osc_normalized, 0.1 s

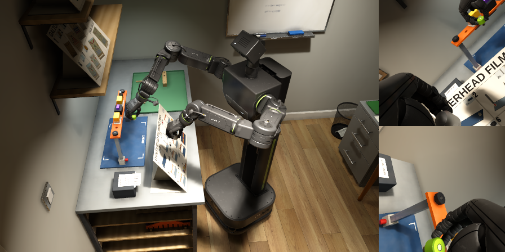R 632 -220 293, 2 -25 -97, 100 9 0, 17, tips 13 24 105, 20 53 106, 6 54 105, -8 36 47, -18 35 43. L 542 74 354, 0 -1 -100, -86 51 0, 16, tips 11 -23 104, 20 -51 106, 6 -51 105, -8 -35 47, -18 -35 43. Base. Camera 986 987 1386, -36 -63 -69, -86 51 -2

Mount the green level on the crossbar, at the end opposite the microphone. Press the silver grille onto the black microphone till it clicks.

[0.000, 0.000, 0.000, 0.000, 0.000, 0.000, 0.94, 0.000, 0.000, 0.000, 0.000, 0.000, 0.000, 0.000, 0.000, 0.000, 0.000, 0.000, 0.000, 0.000, 0.000, 0.000, 0.000, 0.000, 0.000, 0.000, 0.000, 0.000, 0.98, 0.000, 0.000, 0.000, 0.000, 0.000, 0.000, 0.000, 0.000, 0.000, 0.000, 0.000, 0.000, 0.000, 0.000, 0.000, 0.001, 0.015, 0.015]
